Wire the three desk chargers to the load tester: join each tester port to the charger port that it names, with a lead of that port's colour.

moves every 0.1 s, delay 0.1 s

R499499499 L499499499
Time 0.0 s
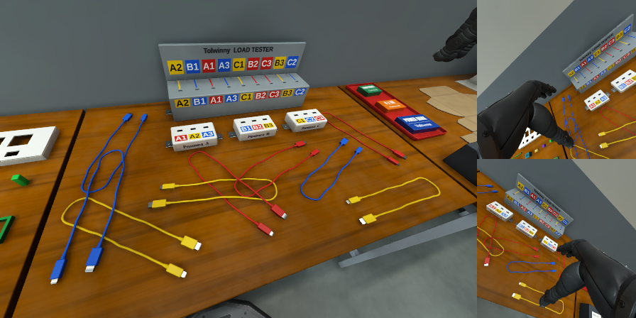C550 R576517298500600500475500597096t515488623i521606624m504606625r487607622l472604602e627508225 L464501313500600500525500403096t515512623i521394624m504394625r487393622l472396602e416491246 E484533

R500494497e502499502 L500494497
R500486495501500500500e505494504 L500485495501500500500e502495504
R500476495e507485505 L501475494e503490505
R500474497e506477504 L500473496e503486506
R499478500e505475503 L499479499e503484503
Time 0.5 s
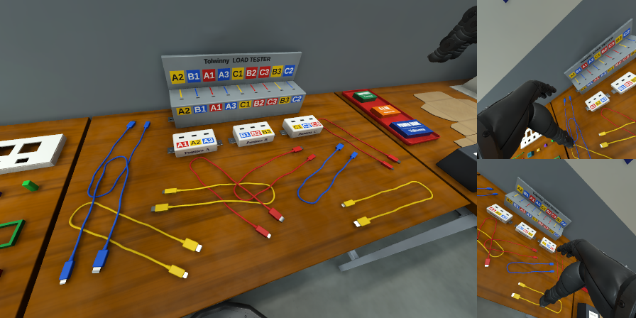C548 R575517301500600501474499597096t515488623i521606624m504606625r487607622l472604602e628511230 L463501316500600501525501403096t515512623i521394624m504394625r487393622l472396602e416496250 E484533

R498488503e504482505 L497490503499500500500e501492505
R497497503499500500500e502493506 L497499505e501500506
R498501502 L498503504
L499501501
hold
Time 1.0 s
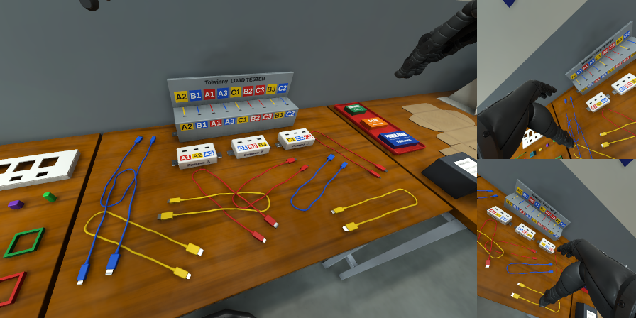C546 R573522307500600499474501597096t515488623i521606624m504606625r487607622l472604602e628513237 L461506322500600500526500403096t515512623i521394624m504394625r487393622l472396602e415501257 E484533

hold
E501500
E515503
E539508
E560513
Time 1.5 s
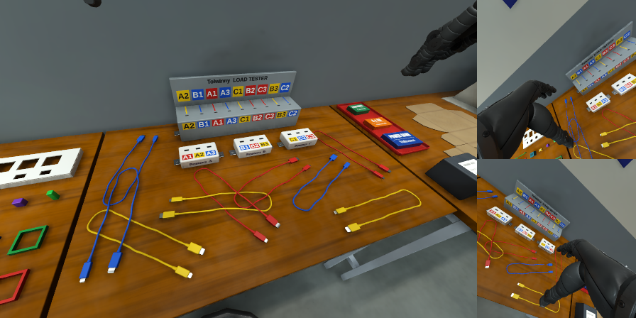C546 R575521305500600500477500597096t515488623i521606624m504606625r487607622l472604602e628512234 L464505323500600500523500403096t515512623i521394624m504394625r487393622l472396602e416500259 E486533

E563514
E545510
hold
R499499499
hold
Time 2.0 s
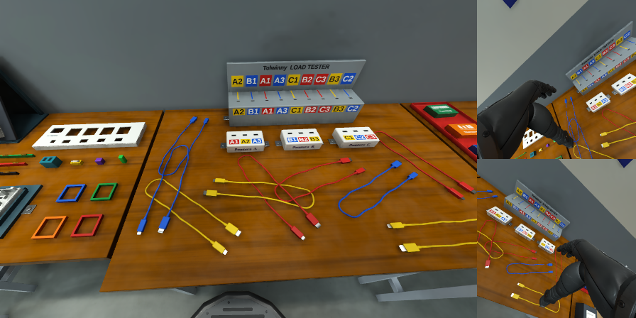C550 R591520287500600500500500600096t515488623i521606624m504606625r487607622l472604602e626511205 L487504330500600500500500400096t515512623i521394624m504394625r487393622l472396602e426499279 E500536

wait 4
L500499499500500499500
L503500498499500496500
L507501498499500493500e497501500
L511501498499500489500e495500499
L515500497498500485500e493501499
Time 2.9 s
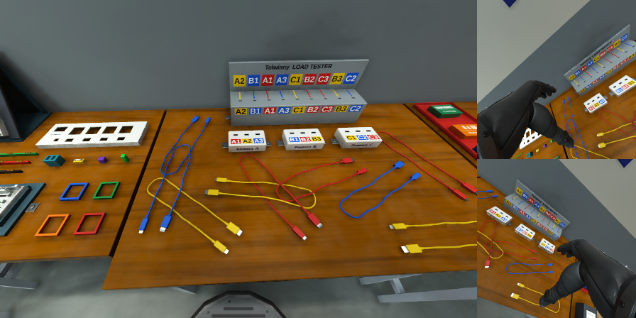C550 R592520286500600500501500600096t515488623i521606624m504606625r487607622l472604602e626511204 L490505330504600499499499400096t515512623i521394624m504394625r487393622l472396602e426500279 E500536

L520500494496500480500e491503500
L524500492494499476500e490504500
L527497490491498473500e488504498
L529494487488497469500e487505499
L530489484485496466500e486506499
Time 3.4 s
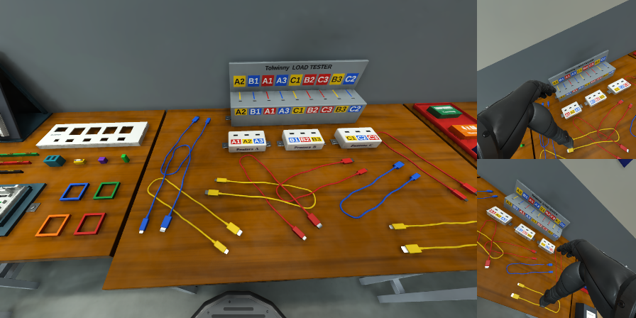C550 R592520286500600500501500600096t515488623i521606624m504606625r487607622l472604602e626511204 L501505327536593492499491400096t515512623i521394624m504394625r487393622l472396602e422501279 E500536

L530485481481495462500e483508499
L528478480476494459500e482508498
L524471480471493457500e481508497
L518465482465492456500e481509497
L511460485460491455500e480510496
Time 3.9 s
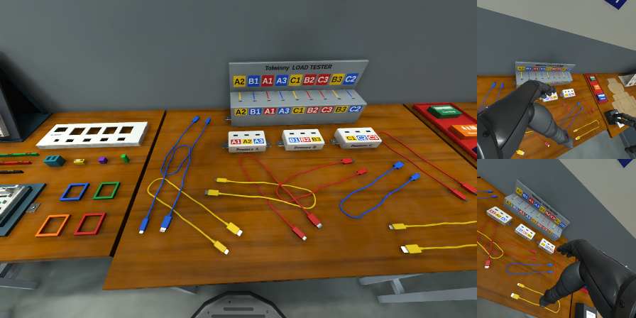C550 R592520286500600500501500600096t515488623i521606624m504606625r487607622l472604602e626511204 L517495318584548473493460409096t515512623i521394624m504394625r487393622l472396602e414504278 E500536

L502455490454491454500e479510495
L493453497450492454500e479511495
L483453506446492454500e479511494
L474456516442493453500e480511494
L466464526440494453500e480512493
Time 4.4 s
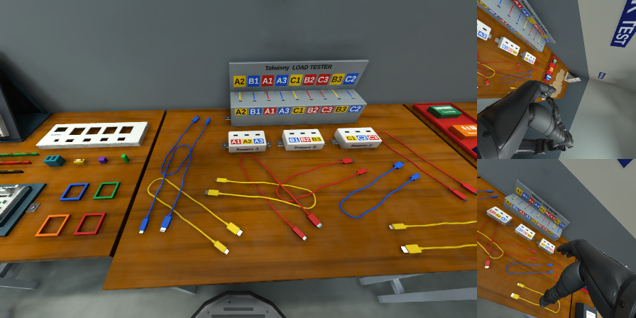C550 R592520286500600500501500600096t515488623i521606624m504606625r487607622l472604602e627511204 L519472316590459485457422454096t515512623i521394624m504394625r487393622l472396602e405509276 E500536

L458473534438495453500
L452485540438495453500
L448498543438496453500
L446513544439496453500
L445527543441495453500
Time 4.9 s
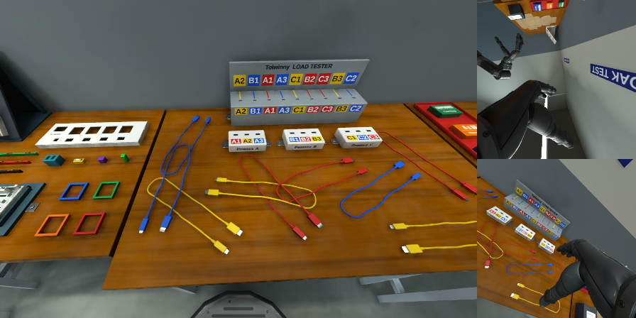C550 R592520286500600500501500600096t515488623i521606624m504606625r487607622l472604602e627511204 L498459335538429559408464515096t515512623i521394624m504394625r487393622l472396602e396513272 E500536

L445538539443493453500e484511491
L447549534446491454500e485509490
L450556526449490455500e486507489
L454562518452488457500e487508490
L459564509456486460500e488510492
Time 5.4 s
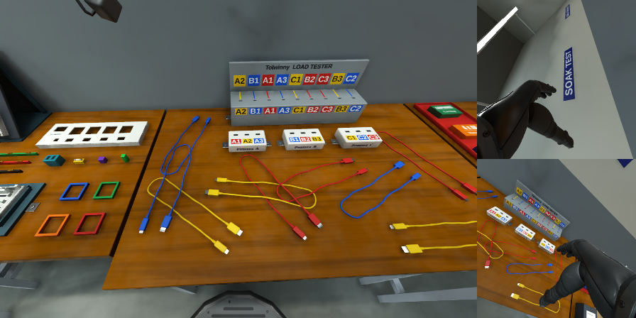C550 R592520286500600500501500600096t515488623i521606624m504606625r487607622l472604602e627511204 L471481355496498600413549497096t515512623i521394624m504394625r487393622l472396602e388518268 E500536

L463564502460484464500e490509493
L467560496464483468500e491506492
L471557491467483471500e492505492
L475552486470483475500e492506493
L478546484474484479500e493506494
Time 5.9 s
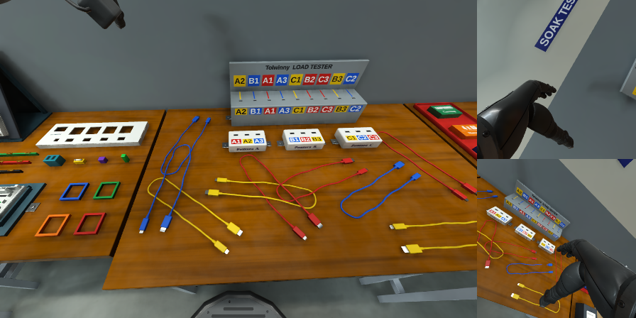C550 R592520286500600500501500600096t515488623i521606624m504606625r487607622l472604602e627511204 L454514356492564577459568439096t515512623i521394624m504394625r487393622l472396602e383522264 E500536

L482539483478485483500e495502494
L485532485482487487500
L489525486486489490500
L492518489489492493500
L495512492493495495500
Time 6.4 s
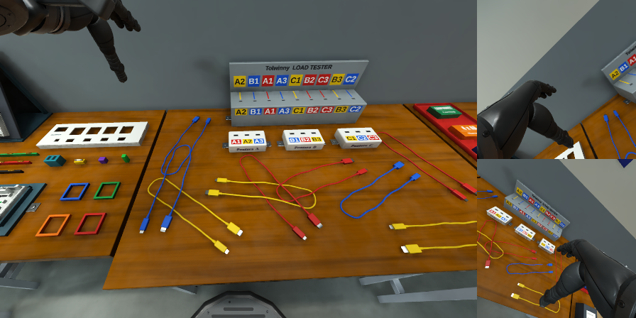C550 R592520286500600500501500600096t515488623i521606624m504606625r487607622l472604602e627512204 L446534348499588548493548413096t515512623i521394624m504394625r487393622l472396602e380525261 E500536

L497505495496497498500
hold
hold
hold
hold
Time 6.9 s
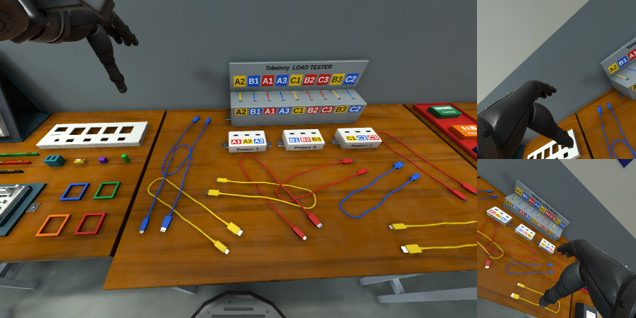C550 R592520286500600500501500600096t515488623i521606624m504606625r487607622l472604602e627512204 L444538346500591542499542409096t515512623i521394624m504394625r487393622l472396602e380525261 E500536

hold
L499498499
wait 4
R501499499
R503500499500501501500
R507502499501502503500
R511504499501503504500
R515506499501504506500e507516496
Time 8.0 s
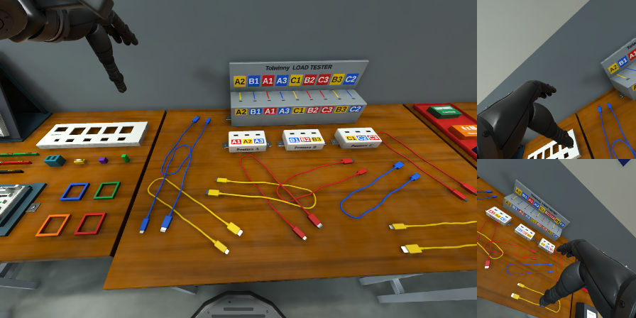C550 R593521286498600500502500600096t515488623i521606624m504606625r487607622l472604602e628513204 L444538346500591542500542409096t515512623i521394624m504394625r487393622l472396602e380525261 E500536

R517508499501505507500e508518495 L500498499
R518510500501505509500e510523497
R519513502501505510500e512528501
R518517504501505511500e512532504
R516519507501505511500e512534507
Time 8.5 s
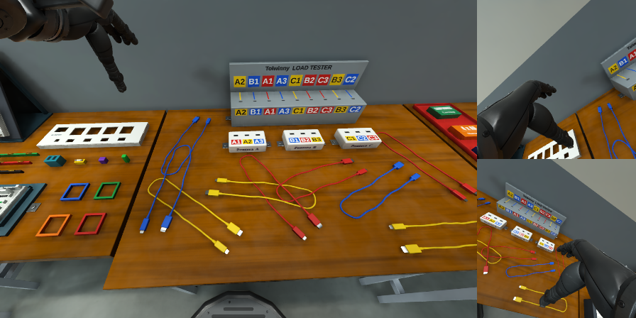C550 R601525287485599503509499600096t515488623i521606624m504606625r487607622l472604602e632523203 L444537346500591542499542409096t515512623i521394624m504394625r487393622l472396602e380525261 E500536

R512521510500504511500e511534511
R507522514499502511500e510534517 L499499499
R501523518499501511500e509534523
R494522522499499510500e507531529
R487520525498498508500e506528534
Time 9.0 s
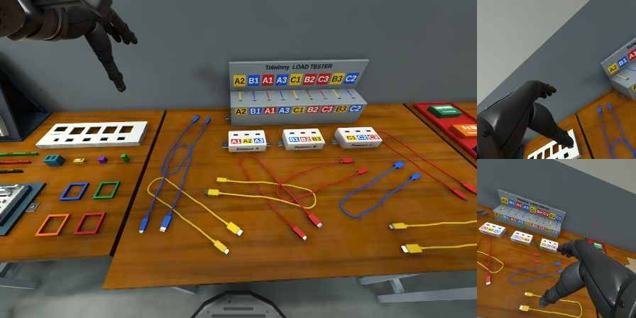C550 R605535293467594504515501599096t515488623i521606624m504606625r487607622l472604602e637540209 L444537346500591542499542409096t515512623i521394624m504394625r487393622l472396602e380525261 E500536

R480519527498496506500
R473515529498495504500e500518542 Le500500499
R467511529498494502500e497512545
R462506528498494500500e494503547
R460502526498494497500e492497545
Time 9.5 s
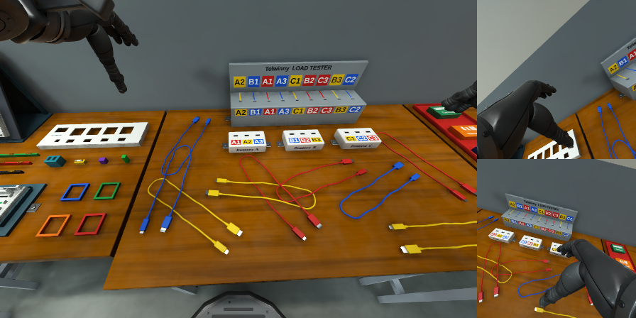C550 R595545306457590498508506600096t515488623i521606624m504606625r487607622l472604602e638551228 L444538346500591542499542409096t515512623i521394624m504394625r487393622l472396602e380526261 E500536

R458499524499495494500e489489544
R458496522500495492500e487483541
R459493519501495490500e486479536
R463493515501496489500e484475533
R466491513502498488500e484472528
